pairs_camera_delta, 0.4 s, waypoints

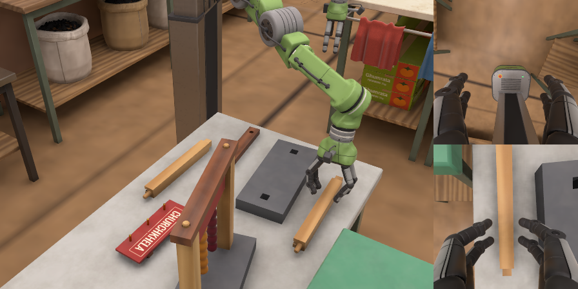R 288 120 1235, -12 91 40, -85 -30 42, 45, tips 18 -30 147, 18 30 147, -18 30 147, -18 -30 147. L 423 -376 1736, 1 81 59, -32 56 -77, 126, tips 18 74 147, 18 -74 147, -18 -74 147, -18 74 147. Base. Camera 873, -1 -81 -59

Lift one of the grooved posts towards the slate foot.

R: position x=+0 y=+22 z=+16 rotation rx=+0.3 ry=+0.1 rz=-0.2 grip=-14 thumb thumb_x=+0 thumb_y=+8 thumb_z=+0 index index_x=+0 index_y=-8 index_z=+0 middle middle_x=+0 middle_y=-8 middle_z=+0 ring ring_x=+0 ring_y=+8 ring_z=+0 | L: position x=+0 y=+0 z=+0 | base forward=-1 left=+0 turn_left=+0.0
